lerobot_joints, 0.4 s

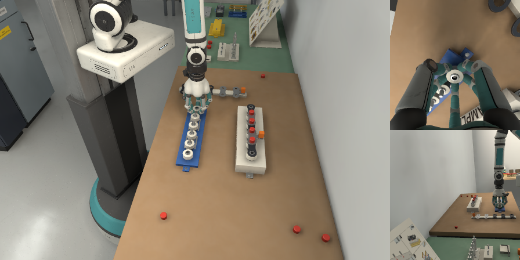R joints -24 32 143 -4 4 22, 328 120 887, 0 0 -100, 99 11 0, 30, tips 0 -23 146, 21 -7 146, 14 18 146, -13 18 146, -22 -8 147. Torso joints 793. Base. Camera 805 -648 1620, -39 61 -69, 85 53 0
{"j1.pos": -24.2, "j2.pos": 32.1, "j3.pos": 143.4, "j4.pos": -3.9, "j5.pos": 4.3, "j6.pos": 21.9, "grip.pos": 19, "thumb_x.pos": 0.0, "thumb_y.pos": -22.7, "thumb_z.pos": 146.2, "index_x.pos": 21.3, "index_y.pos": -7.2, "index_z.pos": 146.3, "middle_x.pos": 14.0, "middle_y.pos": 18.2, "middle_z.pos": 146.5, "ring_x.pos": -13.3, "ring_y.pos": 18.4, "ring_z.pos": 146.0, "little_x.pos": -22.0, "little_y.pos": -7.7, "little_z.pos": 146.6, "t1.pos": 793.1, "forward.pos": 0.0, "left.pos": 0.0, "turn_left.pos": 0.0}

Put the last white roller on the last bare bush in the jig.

{"j1.pos": -23.7, "j2.pos": 32.0, "j3.pos": 143.3, "j4.pos": 1.9, "j5.pos": 4.6, "j6.pos": 15.7, "grip.pos": 19, "thumb_x.pos": 0.0, "thumb_y.pos": -23.9, "thumb_z.pos": 146.3, "index_x.pos": 22.4, "index_y.pos": -7.2, "index_z.pos": 146.4, "middle_x.pos": 14.1, "middle_y.pos": 19.3, "middle_z.pos": 146.5, "ring_x.pos": -13.3, "ring_y.pos": 19.5, "ring_z.pos": 146.1, "little_x.pos": -23.2, "little_y.pos": -7.7, "little_z.pos": 146.7, "t1.pos": 793.1, "forward.pos": 0.0, "left.pos": 0.0, "turn_left.pos": 0.0}
